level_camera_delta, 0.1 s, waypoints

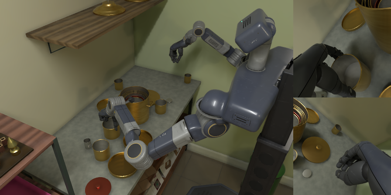R 166 681 1327, 0 100 0, -91 0 41, 2, tips 15 38 124, 21 56 125, 4 56 125, -13 56 122, -28 58 109. L -205 887 1000, 0 100 0, 61 0 -79, 87, tips 15 3 126, 24 -100 126, 6 -99 125, -10 -40 63, -21 -39 58. Base. Camera 970, -1 58 81, 100 1 0

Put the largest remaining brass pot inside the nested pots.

R500500500t500500500i500501500m500500500r500501500l500500500 L500497500500499500485t502457499i499522503m500520499r500500499l501500498 B500500500
